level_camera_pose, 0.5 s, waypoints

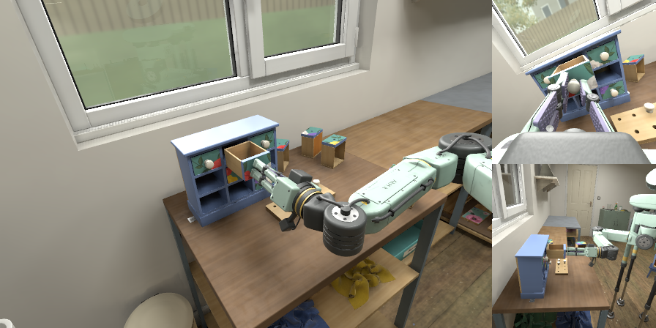R 8 330 557, -51 -2 86, 78 40 48, 19. Base. Camera 528, -5 48 87, 100 10 0
R502582389449498586578540548019 B500500500

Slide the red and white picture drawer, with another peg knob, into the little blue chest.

R496583400449498586578540548000
